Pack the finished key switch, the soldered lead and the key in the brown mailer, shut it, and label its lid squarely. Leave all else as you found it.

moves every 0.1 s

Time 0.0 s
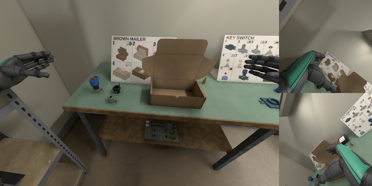C541 R583535320407504537537502593096t515488623i521606624m504606625r487607622l472604602e590598230 L417540337591511541538522410096t515512623i521394624m504394625r487393622l472396602e416602245 E502528

hold
R500496499e504495495 L500496499e497497497
R500488498e510484487 L500488499e492488492
R500479497501500500500e514472481 L500478498501500500500e489477489
R500473497e514466481 L500473497e489471488
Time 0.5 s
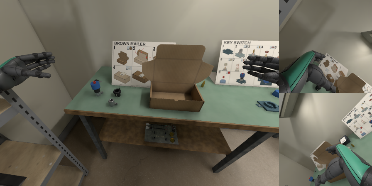C539 R583535322407503536537502593096t515488623i521606624m504606625r487607622l472604602e594598228 L417540339591510541538523410096t515512623i521394624m504394625r487393622l472396602e413603245 E502528

R500471499e514464485 L500471498e489470490
R500475501e511467488 L500475500e491471491
R500479501e508470489 L500478501e494473492
R500481501e507471489 L500481501e495474492
R501483501e506472489 L500483501e495475491
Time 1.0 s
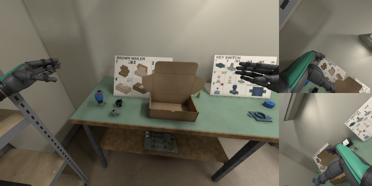C536 R583537328407503536536502593096t515488623i521606624m504606625r487607622l472604602e600595228 L417541345591510541538523410096t515512623i521394624m504394625r487393622l472396602e409602247 E502528

R501489501e504475488 L500490501e497478490
R500497501499500500500e503486491 L500498501499500500500e498488492
L500501501
hold
hold
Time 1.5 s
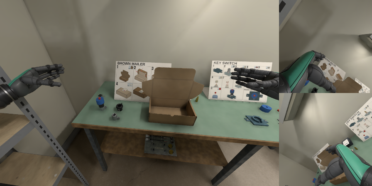C535 R584540330407503536536502593096t515488623i521606624m504606625r487607622l472604602e601593226 L417545348591511541538522410096t515512623i521394624m504394625r487393622l472396602e408601246 E502528

hold
R500499499 E495502
E474511
E442525
E410539
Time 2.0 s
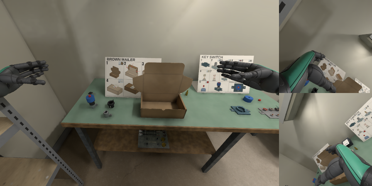C538 R570539341403503525525502597096t515488623i521606624m504606625r487607622l472604602e600592240 L402544337585511552549522416096t515512623i521394624m504394625r487393622l472396602e406600236 E495531

E392546
E395545
E419535
hold
hold
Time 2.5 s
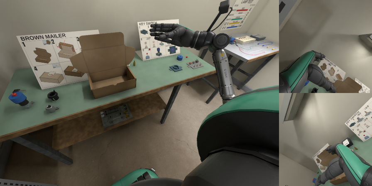C548 R515535363402503481481502598096t515488623i521606624m504606625r487607622l472604602e585588284 L365540289555511583580522444096t515512623i521394624m504394625r487393622l472396602e411597199 E469542

hold
hold
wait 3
E506500
E528500
E561501
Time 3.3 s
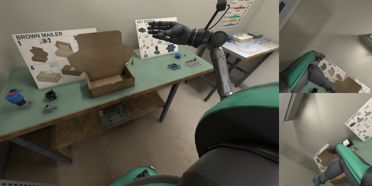C549 R516535363402503482482502598096t515488623i521606624m504606625r487607622l472604602e586588283 L365540291556511582579522443096t515512623i521394624m504394625r487393622l472396602e411597200 E470542

E595503
E617503
E621504
E605503
E572502
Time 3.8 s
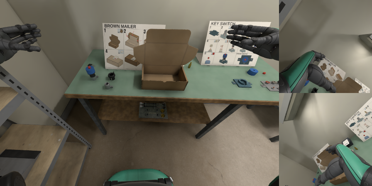C550 R582534334406503535535502594096t515488623i521606624m504606625r487607622l472604602e601587231 L415539349590511542539522411096t515512623i521394624m504394625r487393622l472396602e408596247 E501543

hold
hold
hold
hold
hold
hold
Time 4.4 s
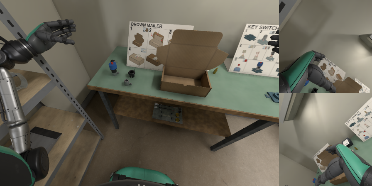C550 R595534322412503547547502588096t515488623i521606624m504606625r487607622l472604602e600587217 L432539359595511530527522406096t515512623i521394624m504394625r487393622l472396602e411596259 E509543

L502507497498499510500
L504513494495497520500
L505516492494497526500
L505516492494497526500
L506517493494497526500
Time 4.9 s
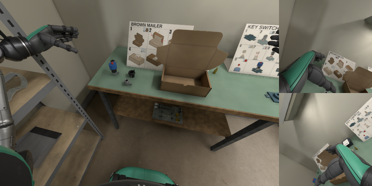C550 R595534322412503547547502588096t515488623i521606624m504606625r487607622l472604602e601587217 L434546356585542531523523406096t515512623i521394624m504394625r487393622l472396602e402592256 E509543

L506517494494497526500
L506516494494497525500
L506515494495497523500
L504510495497499515500
hold
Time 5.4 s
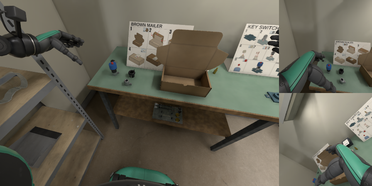C550 R595534322412503547547502588096t515488623i521606624m504606625r487607622l472604602e600587217 L435555353560574530519524405096t515512623i521394624m504394625r487393622l472396602e392584255 E509543

hold
hold
B501497499
B503489498
B505476496
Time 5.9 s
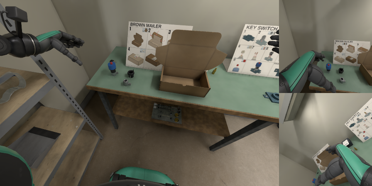C550 R596534322412504547547502588096t515488623i521606624m504606625r487607622l472604602e601587217 L436556353561574530518523404096t515512623i521394624m504394625r487393622l472396602e393584255 E509543

B508464494
L507498500 B511453491
B513444490
B514438489
B515435488
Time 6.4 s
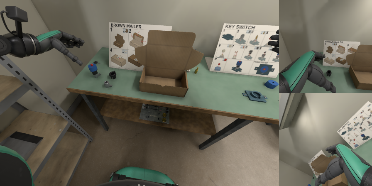C550 R595534322412503547547502588096t515488623i521606624m504606625r487607622l472604602e597587217 L436555353560574530518523404096t515512623i521394624m504394625r487393622l472396602e389584254 E509543

B516435488
B515436488
B514441489
B512449490
B510459493
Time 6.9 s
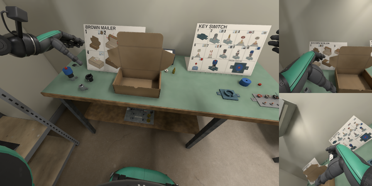C550 R595535322412503547547503588096t515488623i521606624m504606625r487607622l472604602e597587217 L435555353560574530518524404096t515512623i521394624m504394625r487393622l472396602e389584255 E509543

B506470495
B504483497
hold
hold
hold
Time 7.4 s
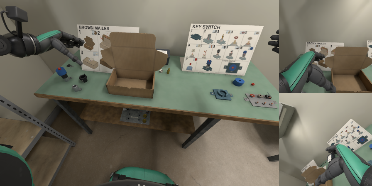C550 R596534322412504547547502588096t515488623i521606624m504606625r487607622l472604602e601587216 L436555353560574530518523404096t515512623i521394624m504394625r487393622l472396602e393584255 E509543

hold
hold
hold
Lr500502500
Li501500500m501500500r500520501l501508504
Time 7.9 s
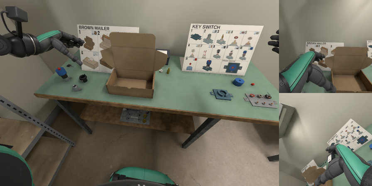C550 R595534322412503547547502588096t515488623i521606624m504606625r487607622l472604602e600587217 L435555353560574530518524404096t515512623i521394624m504394625r487395622l472396602e392584255 E509543

Li502500500r501551487l503537506
Li502500500m502500500r502562458l507561486
Lr502542447l506554460
Lr502516462l505527456
Lr501502486l501504474
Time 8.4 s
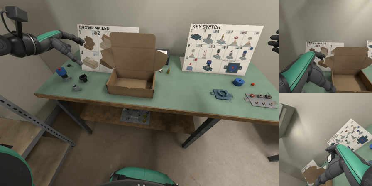C550 R595534322412503547547502588096t515488623i521606624m504606625r487607622l472604602e600587217 L435555353560574530518524404096t515512623i523394624m506394625r490460570l479462567e392584255 E509543

Lr500500498l500500491
L498501500500499500500t500498501i501506501m500503500r500499496l500499494
L489507503499495499500t500492501i501511501m500508500
L477514506498491497500t500489501i500514501m500512500
L465523508498487496500t500488501i500512500m500512500
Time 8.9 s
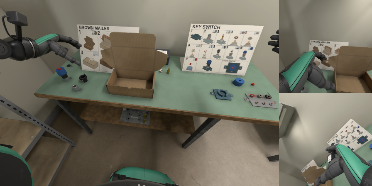C550 R595534322412503547547502588096t515488623i521606624m504606625r487607622l472604602e600587217 L429559355560573533527521406082t515503624i524408626m506404625r490460566l479461559e393585253 E509543

L458528509498484495500t500488500i500504500m500512500
L454532510498482494500t500495500i500504500m500505500
L453533510498482494500t500495500m500505500
L453535510498482494500t500495500i500504500
L454536510499481494500t500482499i499509500m500509499r500500498l500500498
